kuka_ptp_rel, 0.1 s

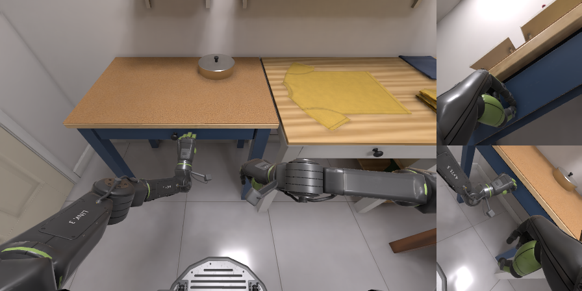R joints 61 52 -85 137 -145 68 -116, 355 -90 803, -4 7 -100, 89 46 0, 18, tips 15 24 124, 15 70 125, 6 43 74, -10 40 66, -22 39 60. L joints 50 10 -112 39 -64 -73 156, 652 108 708, 94 -9 -32, -32 3 -95, 0, tips 13 -37 123, 19 -48 122, 6 -44 69, -10 -41 61, -22 -40 55. Torso joints 344. Base. Head 0 50. Camera 98 0 1309, 64 0 -77, 0 -100 0

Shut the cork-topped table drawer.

R: PTP_REL {A1 0.01, A2 -0.01, A3 0.00, A4 -0.06, A5 0.03, A6 -0.03, A7 -0.03}
R: GRIP(17.6)
L: PTP_REL {A1 -0.01, A2 -0.04, A3 -0.01, A4 -0.10, A5 0.00, A6 0.04, A7 0.05}
